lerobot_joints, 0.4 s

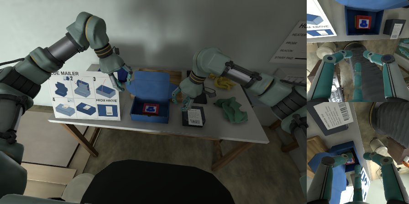R joints 78 28 -75 95 121 -108 -35, 516 -79 228, -2 21 -98, -70 69 16, 32, tips 0 -24 147, 21 12 146, -21 12 147. L joints 80 41 -63 94 -130 123 -48, 529 192 311, 1 -26 -97, 52 -83 22, 32, tips 0 24 147, 21 -12 147, -21 -11 146. Torso joints 436. Base. Head 6 48. Camera 106 9 690, 66 7 -75, 11 -99 0
{"right_j1.pos": 77.7, "right_j2.pos": 28.5, "right_j3.pos": -74.7, "right_j4.pos": 95.3, "right_j5.pos": 120.6, "right_j6.pos": -108.4, "right_j7.pos": -35.1, "right_grip.pos": 23, "right_thumb_x.pos": 0.0, "right_thumb_y.pos": -24.1, "right_thumb_z.pos": 146.7, "right_index_x.pos": 21.0, "right_index_y.pos": 11.9, "right_index_z.pos": 146.4, "right_middle_x.pos": -20.9, "right_middle_y.pos": 11.8, "right_middle_z.pos": 146.9, "left_j1.pos": 80.4, "left_j2.pos": 40.7, "left_j3.pos": -63.1, "left_j4.pos": 94.3, "left_j5.pos": -129.6, "left_j6.pos": 122.6, "left_j7.pos": -48.2, "left_grip.pos": 22, "left_thumb_x.pos": 0.0, "left_thumb_y.pos": 24.2, "left_thumb_z.pos": 146.7, "left_index_x.pos": 20.6, "left_index_y.pos": -12.0, "left_index_z.pos": 146.6, "left_middle_x.pos": -20.6, "left_middle_y.pos": -11.5, "left_middle_z.pos": 146.5, "t1.pos": 436.4, "forward.pos": 0.0, "left.pos": 0.0, "turn_left.pos": 0.0, "pan.pos": 6.3, "tilt.pos": 48.0}

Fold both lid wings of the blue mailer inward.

{"right_j1.pos": 71.2, "right_j2.pos": 11.4, "right_j3.pos": -72.7, "right_j4.pos": 70.8, "right_j5.pos": 107.5, "right_j6.pos": -105.7, "right_j7.pos": -57.6, "right_grip.pos": 23, "right_thumb_x.pos": 0.0, "right_thumb_y.pos": -24.2, "right_thumb_z.pos": 146.7, "right_index_x.pos": 21.1, "right_index_y.pos": 12.1, "right_index_z.pos": 146.7, "right_middle_x.pos": -20.6, "right_middle_y.pos": 12.3, "right_middle_z.pos": 147.2, "left_j1.pos": 80.4, "left_j2.pos": 40.8, "left_j3.pos": -63.0, "left_j4.pos": 94.4, "left_j5.pos": -129.6, "left_j6.pos": 122.6, "left_j7.pos": -48.2, "left_grip.pos": 23, "left_thumb_x.pos": 0.0, "left_thumb_y.pos": 24.4, "left_thumb_z.pos": 146.6, "left_index_x.pos": 20.9, "left_index_y.pos": -12.2, "left_index_z.pos": 146.7, "left_middle_x.pos": -20.9, "left_middle_y.pos": -11.6, "left_middle_z.pos": 146.6, "t1.pos": 436.4, "forward.pos": 0.0, "left.pos": 0.0, "turn_left.pos": 0.0, "pan.pos": 6.1, "tilt.pos": 48.0}
